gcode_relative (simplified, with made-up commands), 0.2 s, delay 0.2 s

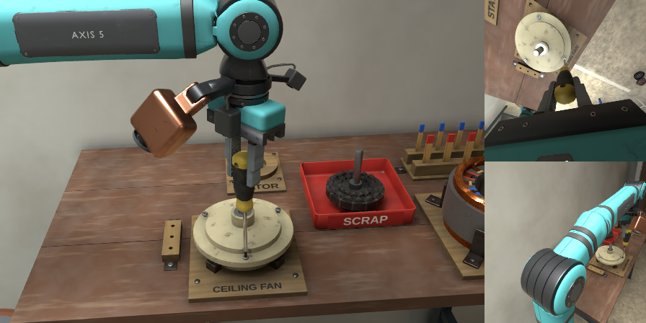R 650 194 228, -3 -6 -100, 89 -46 0, 31. Camera 841 -394 639, -26 80 -53, 95 30 -3

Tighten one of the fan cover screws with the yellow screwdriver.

G91 G1 X-0.1 Y0.1 Z0.3 A0.0 B0.2 C22.9 S21.7
